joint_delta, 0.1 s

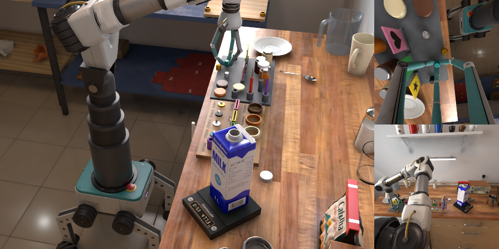R joints 120 2 -109 110 110 -66 -40, 439 153 933, 0 0 -100, -76 65 0, 13, tips 0 -13 199, 13 7 199, -10 6 199. Torso joints 314. Base. Camera 582 -1231 1770, -16 76 -63, 98 21 0

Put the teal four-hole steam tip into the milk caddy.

R500500500500500500500487t500507498i491494496m509495497
